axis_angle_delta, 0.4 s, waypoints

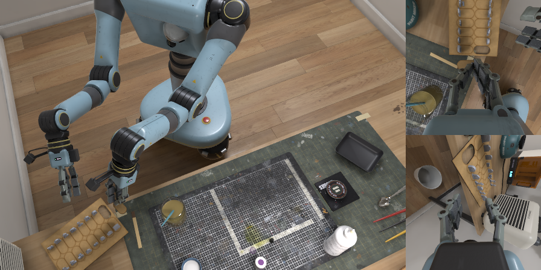R 800 -18 801, 68 43 -59, 50 32 81, 52. L 761 127 824, 38 -16 -91, -44 -90 -3, 3. Camera 991 505 1788, -47 -20 -86, -37 93 -2

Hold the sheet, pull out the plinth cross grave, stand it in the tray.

right position: -2.4 -1.8 0.5; rotation: -0.13 0.25 0.96 0.5
left position: -1.4 2.0 0.1; rotation: 0.33 0.94 -0.05 0.4; gripper: 0.0
